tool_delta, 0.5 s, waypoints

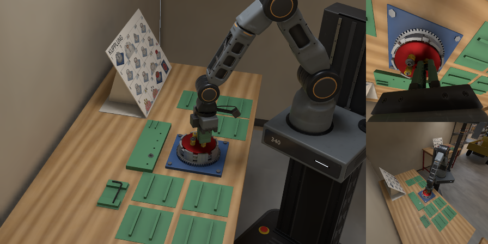R 107 995 1370, 1 100 0, 30 0 -95, 9. Base. Camera 1088, 2 56 83, 100 -4 0

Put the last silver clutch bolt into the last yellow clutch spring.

R500500499500500500513 B500500500
